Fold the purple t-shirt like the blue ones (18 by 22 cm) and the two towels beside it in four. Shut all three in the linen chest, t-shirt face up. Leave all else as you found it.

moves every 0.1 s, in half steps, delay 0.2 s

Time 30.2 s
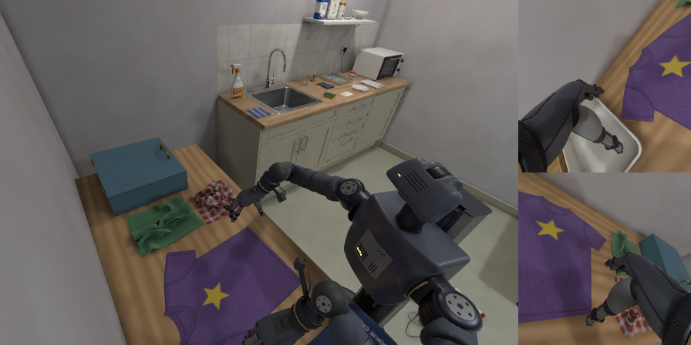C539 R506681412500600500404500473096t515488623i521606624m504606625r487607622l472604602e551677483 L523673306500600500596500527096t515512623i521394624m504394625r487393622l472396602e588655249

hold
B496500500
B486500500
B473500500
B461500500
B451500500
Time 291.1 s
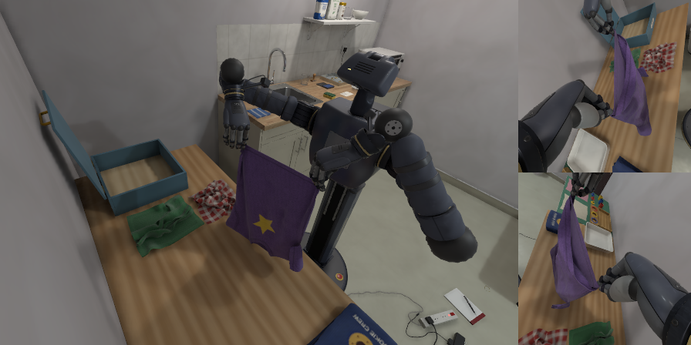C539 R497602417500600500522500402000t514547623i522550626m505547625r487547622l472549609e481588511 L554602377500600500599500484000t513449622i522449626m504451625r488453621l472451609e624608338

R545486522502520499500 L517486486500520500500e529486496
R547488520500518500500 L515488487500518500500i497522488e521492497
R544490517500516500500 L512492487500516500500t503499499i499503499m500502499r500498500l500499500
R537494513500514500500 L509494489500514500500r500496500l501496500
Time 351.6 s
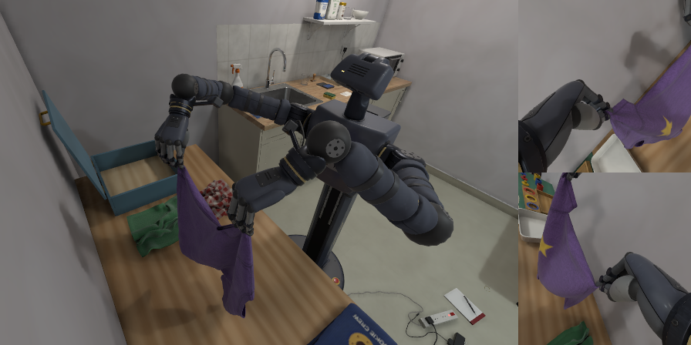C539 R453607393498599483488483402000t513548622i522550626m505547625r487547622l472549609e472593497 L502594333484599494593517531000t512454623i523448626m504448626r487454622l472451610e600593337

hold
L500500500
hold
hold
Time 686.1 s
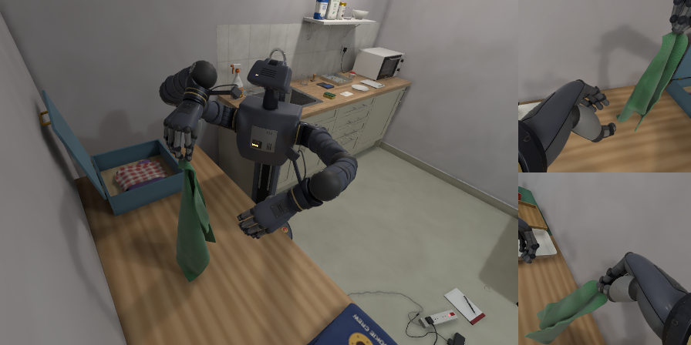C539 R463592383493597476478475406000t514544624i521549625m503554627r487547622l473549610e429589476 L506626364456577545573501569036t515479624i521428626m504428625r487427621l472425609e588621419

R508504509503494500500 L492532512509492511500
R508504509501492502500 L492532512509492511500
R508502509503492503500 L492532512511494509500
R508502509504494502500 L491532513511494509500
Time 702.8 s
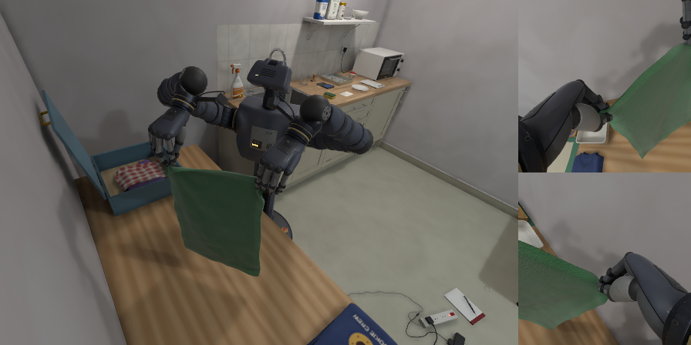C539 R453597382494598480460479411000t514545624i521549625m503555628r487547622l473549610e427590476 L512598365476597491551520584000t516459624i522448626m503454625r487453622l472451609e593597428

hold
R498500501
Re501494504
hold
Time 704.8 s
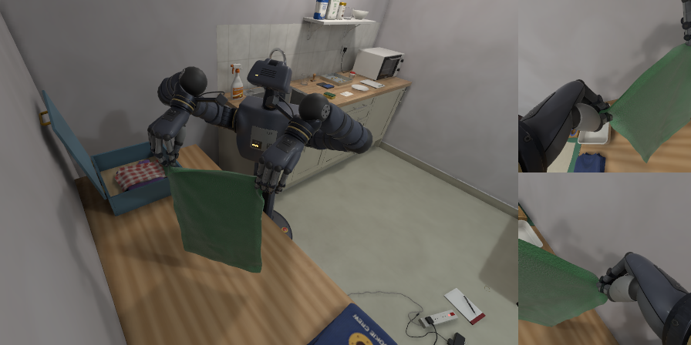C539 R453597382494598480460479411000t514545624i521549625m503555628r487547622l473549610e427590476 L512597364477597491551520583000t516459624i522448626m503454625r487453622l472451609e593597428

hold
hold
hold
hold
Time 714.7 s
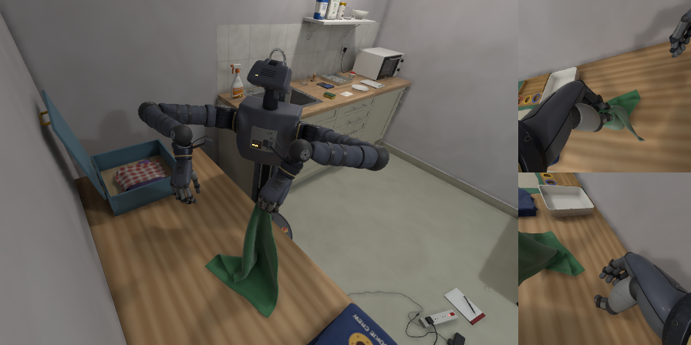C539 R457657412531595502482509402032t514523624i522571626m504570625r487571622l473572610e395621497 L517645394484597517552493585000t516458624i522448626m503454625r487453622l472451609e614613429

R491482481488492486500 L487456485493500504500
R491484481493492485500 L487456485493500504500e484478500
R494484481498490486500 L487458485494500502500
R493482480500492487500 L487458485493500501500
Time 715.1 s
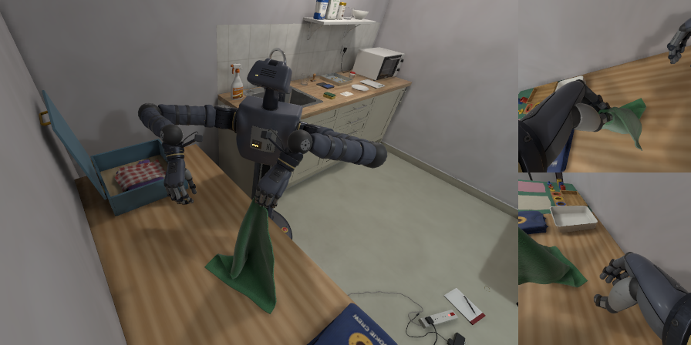C539 R455652407542591496489500401031t514524625i521570625m504570625r487571622l473572610e393625499 L514634390482598511552500586000t516458624i522448626m503454625r487453622l472451609e610608428

R494484478500492487500 L490456485493500501500
R496484480501492486500 L488456486493500504500
R496482480501492486500 L487456488493500504500
R496484480501492489500 L488456486493500501500
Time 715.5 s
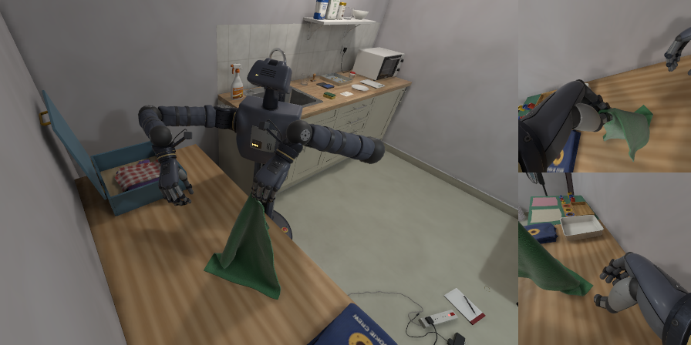C539 R454649402551586499496501400031t515524625i521570625m504570625r487571622l473572610e394627496 L511625386481598506552505585000t516458624i522448626m503454625r487453622l472451609e606604428

R496484480501492489500 L488456486493500501500
R496484480500492487500 L488454486494498502500e481478506
R499484480500492487500e508504482 L488454489494500502500e481476506
R497484481500492487500e510502481 L488454489494500502500
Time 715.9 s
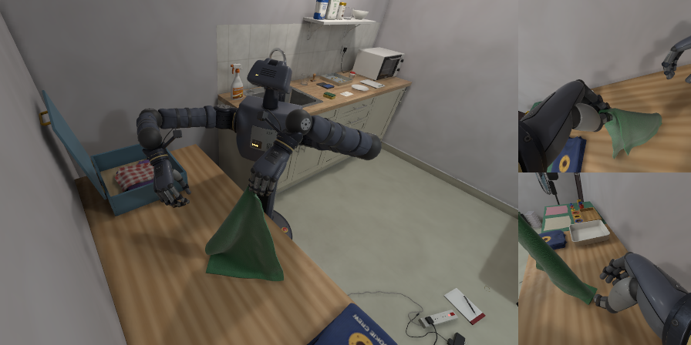C539 R453645397559580503503502400031t515524625i521570625m504570625r487571622l473572610e396628492 L508615383480598501552510585000t516458624i522448626m503454625r487453622l472451609e601600429

R499486480500492487500 L488456489493500504500
R499488480500492487500 L488456489491500502500
R501486480500492487500 L488456489493500501500
R501486483501494489500 L491460492494500502500
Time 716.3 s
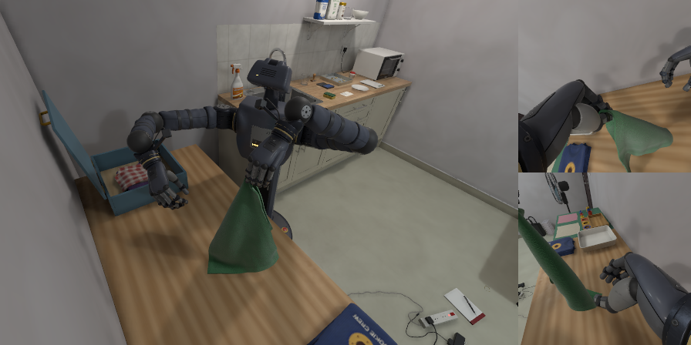C539 R453641394566575506508501400031t515524625i521570625m504570625r487571622l473572610e398629489 L506606380478597497552515584000t516458624i522448626m503454625r487453622l472451609e598597429

R501490486501494489500 L492464494
R502492490 L493472495496500501500
R502494493499498496500 L495482497
R500496497500498497500 L499490498
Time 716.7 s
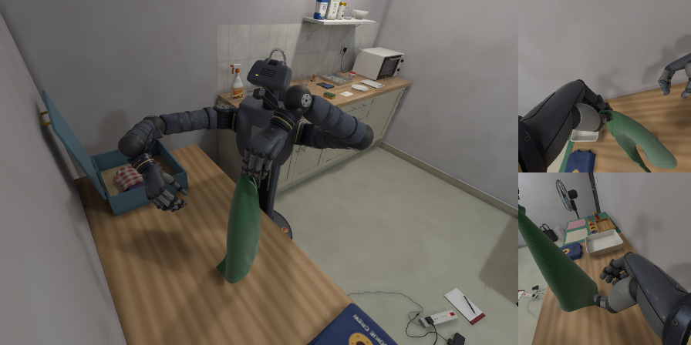C539 R453638390572568510514500401031t515524625i521570625m504570625r487571622l473572610e401631484 L503597378477597493551519584000t516458624i522448626m503454625r487453622l472451609e593594430

hold
hold
hold
hold
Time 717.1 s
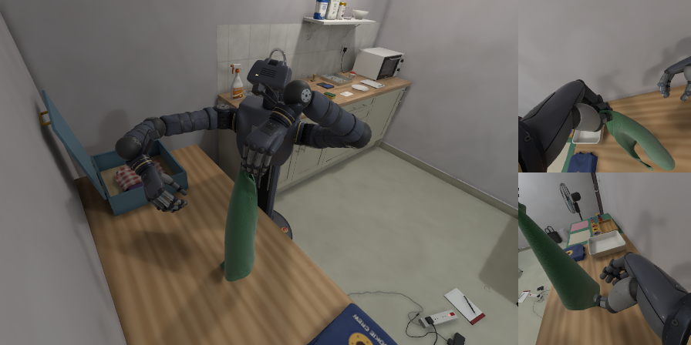C539 R454638389573567512515500401031t515524625i521570625m504570625r487571622l473572610e402631482 L503595378477597491551520583000t516458624i522448626m503454625r487453622l472451609e591593430

hold
hold
hold
hold
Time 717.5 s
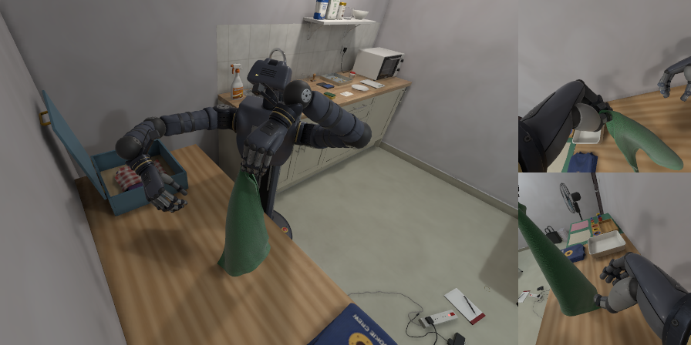C539 R454638389573567512515500401031t515524625i521570625m504570625r487571622l473572610e402631482 L503595378477597491551520583000t516458624i522448626m503454625r487453622l472451609e591593430

hold
hold
hold
hold
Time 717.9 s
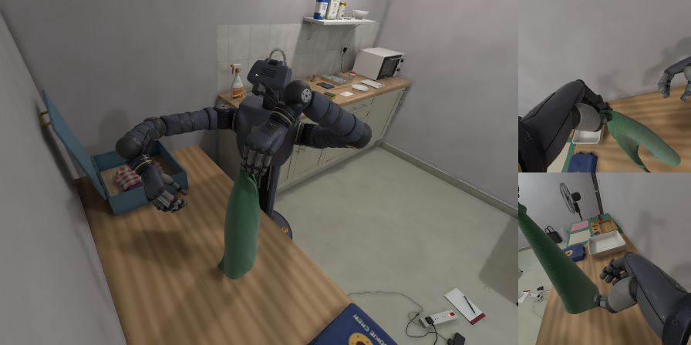C539 R454638389573567511515500401031t515524625i521570625m504570625r487571622l473572610e402631482 L503595378477597491551520583000t516458624i522448626m503454625r487453622l472451609e591593430

hold
hold
hold
hold
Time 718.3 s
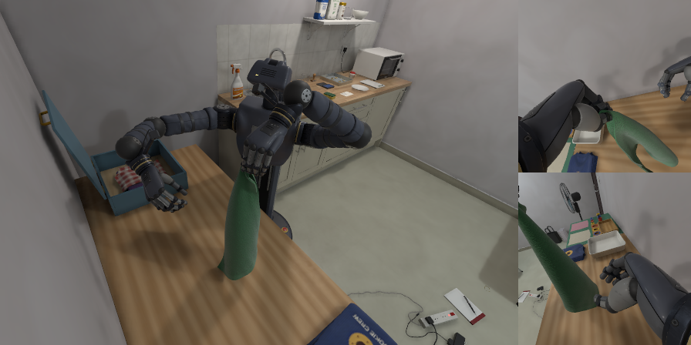C539 R454638389573567511515500401031t515524625i521570625m504570625r487571622l473572610e402631482 L503595378477597491551520583000t516458624i522448626m503454625r487453622l472451609e591593430

hold
hold
hold
hold
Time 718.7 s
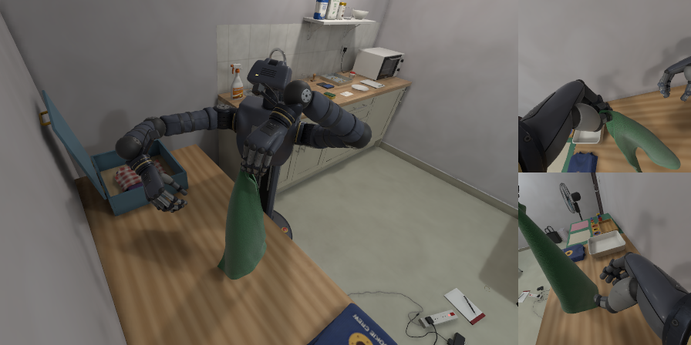C539 R454638389573567511515500401031t515524625i521570625m504570625r487571622l473572610e402631482 L503595378477597491551520583000t516458624i522448626m503454625r487453622l472451609e591593430

hold
hold
hold
hold
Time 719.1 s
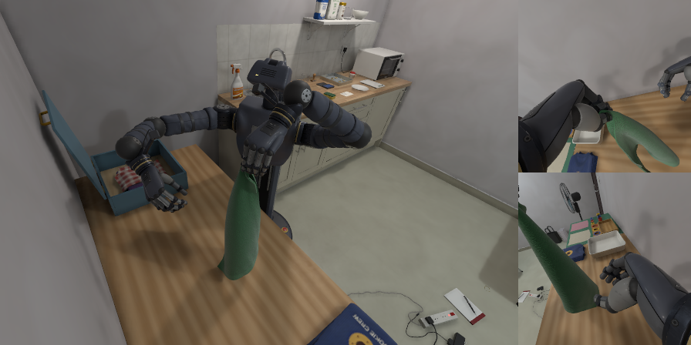C539 R454638389573567511515500401031t515524625i521570625m504570625r487571622l473572610e402631482 L503595378477597491551520583000t516458624i522448626m503454625r487453622l472451609e591593430

hold
hold
hold
hold
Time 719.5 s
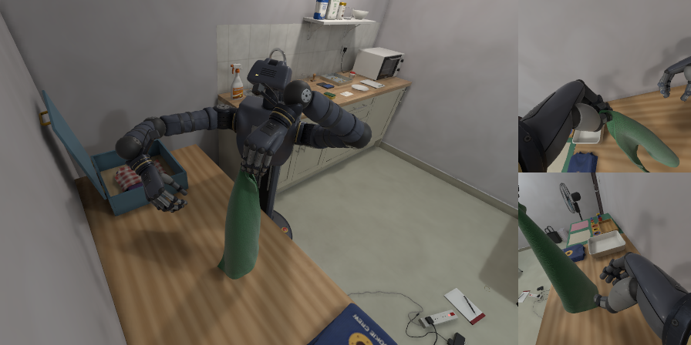C539 R454638389573567511515500401031t515524625i521570625m504570625r487571622l473572610e402631482 L503595378477597491551520583000t516458624i522448626m503454625r487453622l472451609e591593430

hold
hold
hold
hold
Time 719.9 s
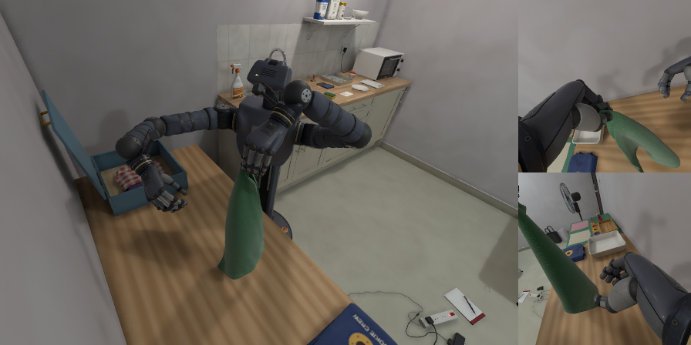C539 R454638389573567511515500401031t515524625i521570625m504570625r487571622l473572610e402631482 L503595378477597491551520583000t516458624i522448626m503454625r487453622l472451609e591593430

hold
hold
hold
hold
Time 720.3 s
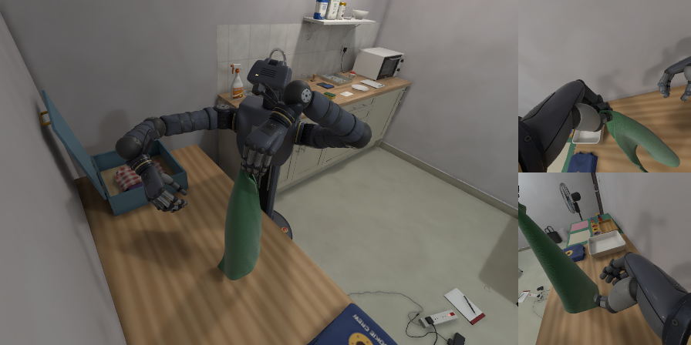C539 R454638389573567511515500401031t515524625i521570625m504570625r487571622l473572610e402631482 L503595378477597491551520583000t516458624i522448626m503454625r487453622l472451609e591593430

hold
hold
hold
hold
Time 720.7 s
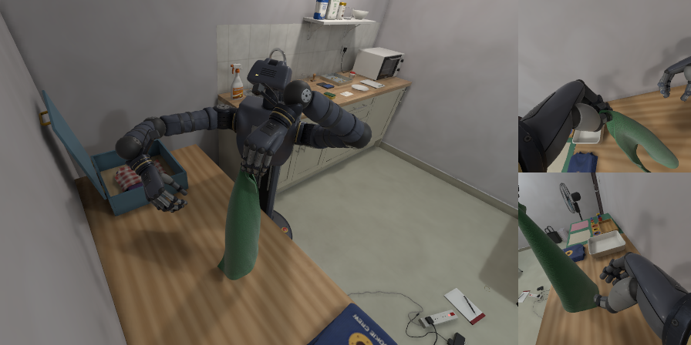C539 R454638389573567511515500401031t515524625i521570625m504570625r487571622l473572610e402631482 L503595378477597491551520583000t516458624i522448626m503454625r487453622l472451609e591593430

hold
hold
hold
hold
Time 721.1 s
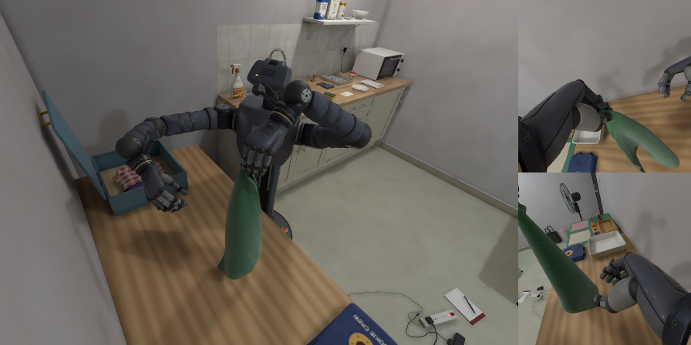C539 R454638389573567511515500401031t515524625i521570625m504570625r487571622l473572610e402631482 L503595378477597491551520583000t516458624i522448626m503454625r487453622l472451609e591593430

hold
hold
hold
hold
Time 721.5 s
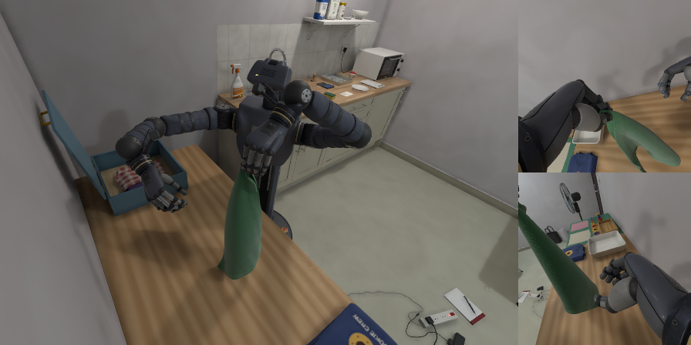C539 R454638389573567511515500401031t515524625i521570625m504570625r487571622l473572610e402631482 L503595378477597491551520583000t516458624i522448626m503454625r487453622l472451609e591593430

hold
hold
hold
hold
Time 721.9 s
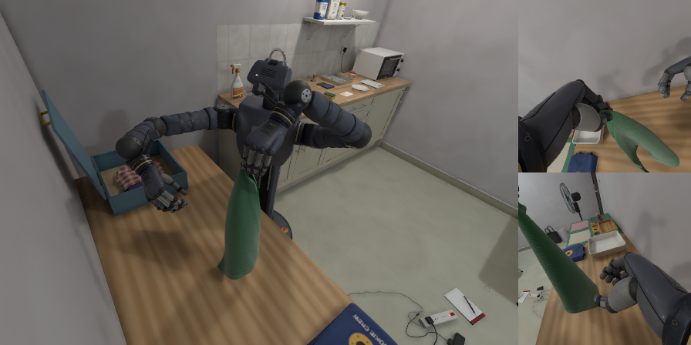C539 R454638389573567511515500401031t515524625i521570625m504570625r487571622l473572610e402631482 L503595378477597491551520583000t516458624i522448626m503454625r487453622l472451609e591593430

hold
hold
hold
hold
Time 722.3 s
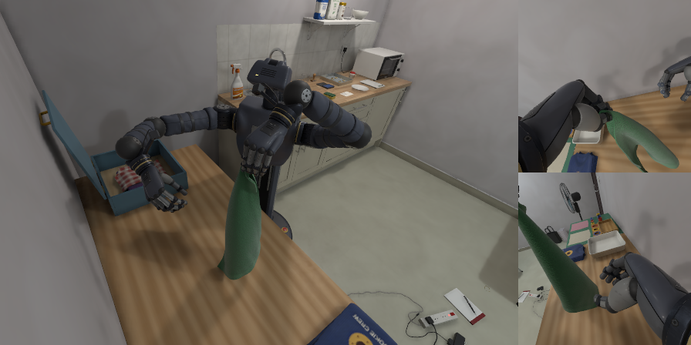C539 R454638389573567511515500401031t515524625i521570625m504570625r487571622l473572610e402631482 L503595378477597491551520583000t516458624i522448626m503454625r487453622l472451609e591593430

hold
hold
hold
hold
hold
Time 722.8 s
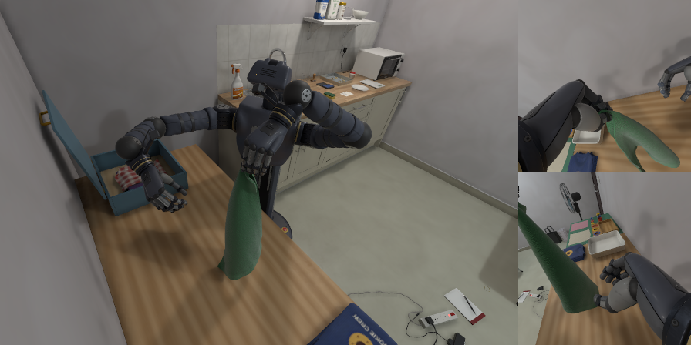C539 R454638389573567511515500401031t515524625i521570625m504570625r487571622l473572610e402631482 L503595378477597491551520583000t516458624i522448626m503454625r487453622l472451609e591593430

hold
hold
hold
hold
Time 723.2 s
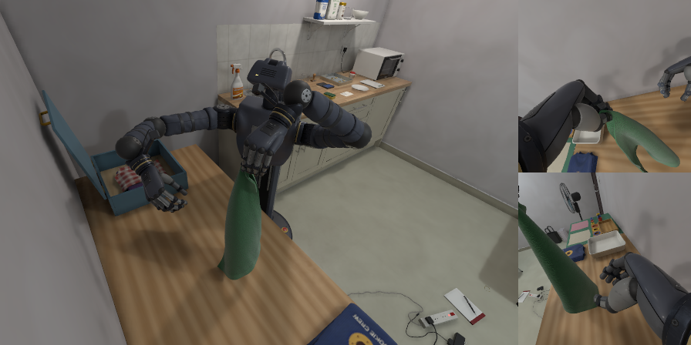C539 R454638389573567511515500401031t515524625i521570625m504570625r487571622l473572610e402631482 L503595378477597491551520583000t516458624i522448626m503454625r487453622l472451609e591593430

hold
hold
R503500503500502500500 L503498500497498497500
R508500506500504500500 L507498496496494495500
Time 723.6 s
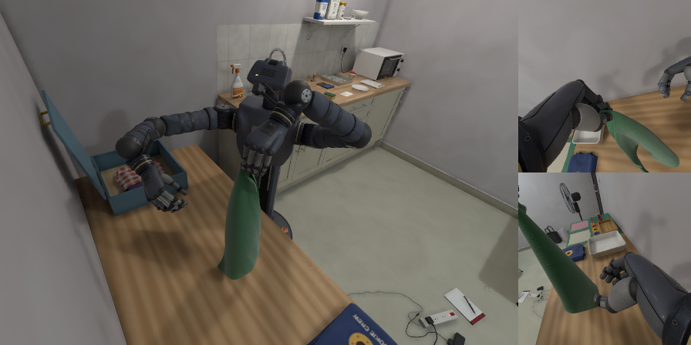C539 R454638389573567511515500401031t515524625i521570625m504570625r487571622l473572610e402631482 L503595378477597491551520583000t516458624i522448626m503454625r487453622l472451609e591593430

R512500511499508498500 L510496494493492492500
R513500515499510498500 L513496491492490491500
R514502517502510499500 L512496490491490489500
R516502515502512499500 L514496488490490488500
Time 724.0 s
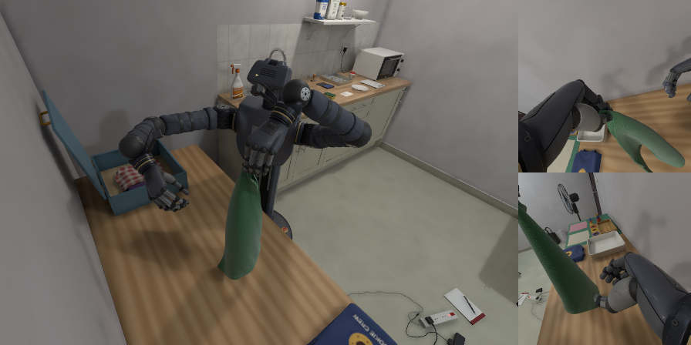C539 R455638390574567509512500401031t515524625i521570625m504570625r487571622l473572610e400631484 L504595376481597488549520585000t516458624i522448626m503454625r487453622l472451609e591592431

R519502516499512498500 L515498490491490489500
R516500515499510498500 L516500491491490489500e499484511
R517500514502510499500e492486518 L516498491491488489500
R516502515502510499500 L515496490491488489500
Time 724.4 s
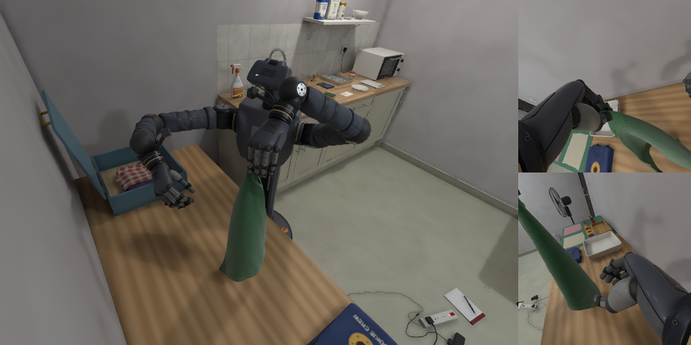C539 R459638393575566502503500400031t515524625i521570625m504570625r487571622l473572610e397631489 L508594374490597480544523587000t516458624i522447626m503454625r487453622l472451609e590589432

R516502515499510498500 L515498490491490489500
R517502514499510498500 L515498490490490488500
R517502514502510499500 L515500490491490487500
R516502515502510499500 L516500491492490488500
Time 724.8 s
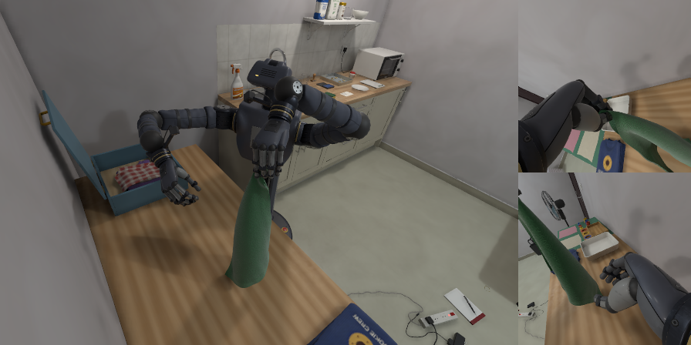C539 R462639396576565496495500400031t515524625i521570625m504570625r487571622l473572610e395629494 L512594371500596473539525589000t516458624i522447626m503454625r487453622l472451609e589587434

R516502515499510498500 L516500491494488490500
R517502514499510498500 L516500491495488488500
R519500513499512498500 L516500491497488487500
R518502511500512500500 L516500491497488487500
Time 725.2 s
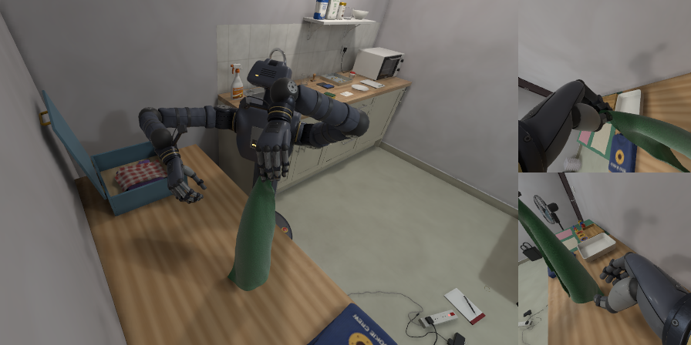C539 R466639399576564490488500401031t515524625i521570625m504570625r487571622l473572610e394627497 L515594369511594467534527590000t516458624i522447626m503454625r487453622l472451609e588585435

R518502511502510499500 L518502490497488487500
R519502513500510497500 L518502490495490485500
R519502513499510498500 L516502491495490485500
R519500513500510500500 L516502491497488487500
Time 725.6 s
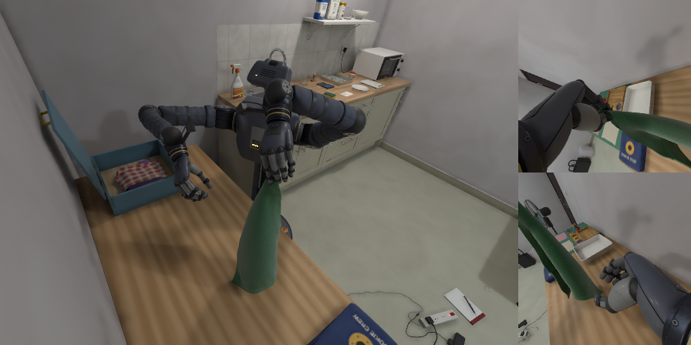C539 R471639402576563483478500402031t515524625i521570625m504570625r487571622l473572610e393625499 L520594366525591466528527592000t516458624i522447626m503454625r487453622l472451609e585583436

R518502511500510500500 L519502491495488488500
R519504510499510498500e503490497 L519502491495490488500
R518502508500510497500e503488497 L518502493497490487500
R517500507500508497500 L515502495496490490500
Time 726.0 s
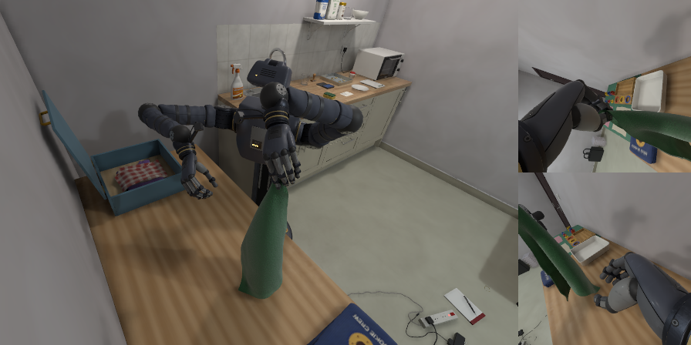C539 R474640404574563476470500405031t515524625i521570625m504570625r487571622l473572610e393623499 L525595364537587466523527594000t516458624i522447626m503455625r487453622l472451609e582583436

R511502506500506500500 L510502496498494494500
R507500505500506500500 L506500498499496496500
L504500499
hold
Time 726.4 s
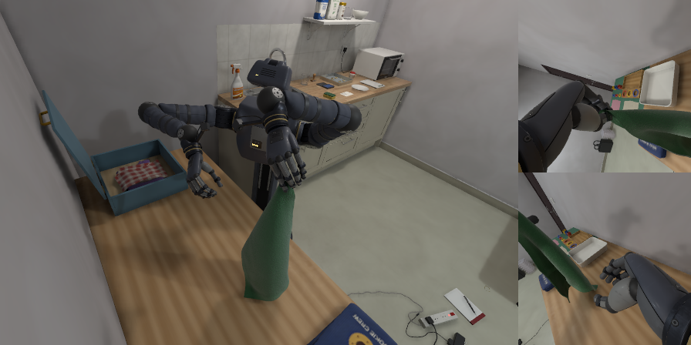C539 R477640405574562472464500407031t515524625i521570625m504570625r487571622l473572610e394622498 L528595363544583467519528594000t516458624i522447626m503455625r487453622l472451609e581582436

R500500500 L500500500
hold
hold
hold
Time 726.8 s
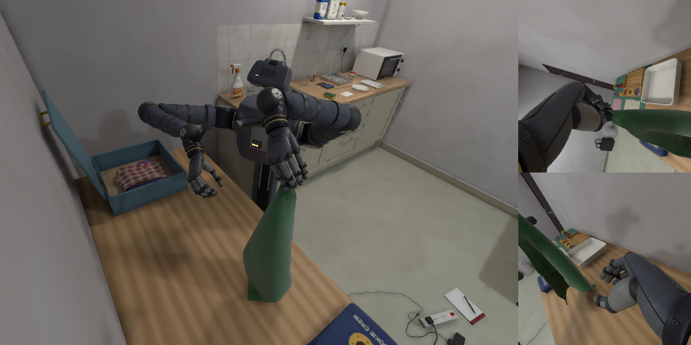C539 R478640406573561471464500407031t515524625i521570625m504570625r487571622l473572610e394622498 L528595363545583467518528594000t516458624i522447626m503455625r487453622l472451609e581582436

hold
hold
hold
hold
